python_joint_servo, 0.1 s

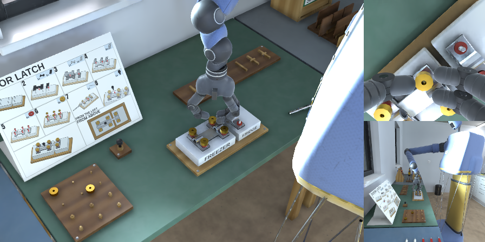R joints 80 41 -118 124 -64 -25 -36, 501 -187 74, 0 0 -100, -91 -42 0, 21, tips 0 -23 159, 15 20 160, -15 21 160. Torso joints 878. Base. Camera 48 766 1111, 36 -61 -71, -86 -52 1
arm.servo_j([1.402, 0.709, -2.065, 2.164, -1.119, -0.437, -0.621])
arm.gripper.move(0.021)
arm.move_thumb(0.000, -0.023, 0.159)
arm.move_index(0.015, 0.020, 0.160)
arm.move_middle(-0.015, 0.021, 0.160)
torso.move(0.878)
base.move(0.000, 0.000, 0.000)

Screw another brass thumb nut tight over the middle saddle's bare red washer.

arm.servo_j([1.402, 0.708, -2.065, 2.163, -1.118, -0.436, -0.630])
arm.gripper.move(0.012)
arm.move_thumb(0.000, -0.018, 0.159)
arm.move_index(0.015, 0.015, 0.160)
arm.move_middle(-0.015, 0.016, 0.160)
